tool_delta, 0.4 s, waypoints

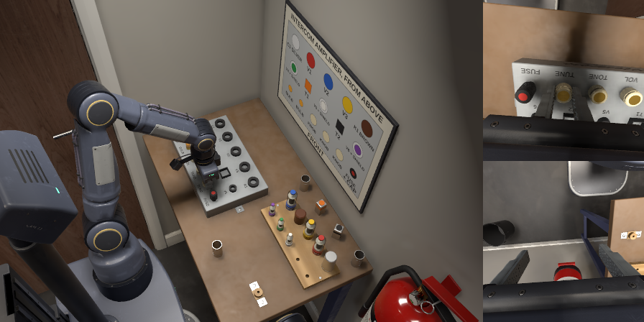R 87 1002 215, 0 100 1, -41 0 91, 110. L -109 1153 792, 0 100 0, -41 0 91, 25. Camera 1224, 0 80 60, 100 0 0

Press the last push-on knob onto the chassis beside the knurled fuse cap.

R500500500 L500500509500500500475
